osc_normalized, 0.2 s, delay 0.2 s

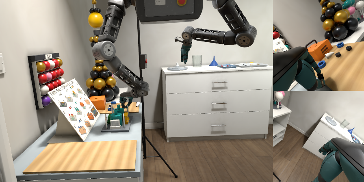R 370 -139 324, 0 0 -100, 100 -1 0, 96, tips 15 -12 123, 21 106 124, 4 106 125, -13 107 122. L 183 300 59, 25 33 -91, -42 -81 -41, 9, tips 15 -29 124, 15 -61 125, 7 -44 63, -10 -42 56. Base. Camera -1239 100 476, 97 7 -22, 6 -100 -6

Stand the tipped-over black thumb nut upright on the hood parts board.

[0.000, 0.000, 0.000, 0.000, 0.000, 0.000, -1.00, 0.000, 0.000, 0.000, 0.000, 0.000, 0.000, 0.000, 0.000, 0.000, 0.000, 0.000, 0.000, 0.063, -0.023, -0.024, 0.369, 0.302, -0.259, 1.00, 0.000, 0.000, 0.000, 0.000, 0.000, 0.000, 0.000, 0.000, 0.000, 0.000, 0.000, 0.000, 0.000, 0.000, 0.000]
